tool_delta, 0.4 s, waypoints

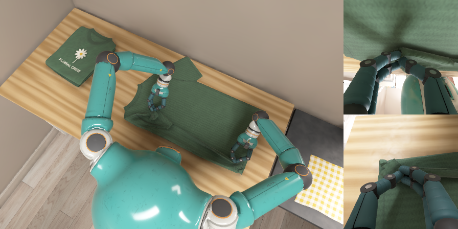R 317 1124 232, -35 67 -65, -88 1 48, 0, tips 0 -5 143, 12 6 145, -12 8 145. L -86 1123 502, -30 79 -53, 88 1 -48, 0, tips 0 4 142, 12 -8 145, -12 -7 145. Base. Camera 1958, 0 92 39, 100 0 0

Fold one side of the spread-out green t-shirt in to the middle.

R500499500500500500512t500490503i500508502m500506501 L501500499500500500511t500511504i500494501m500493502 B500500500
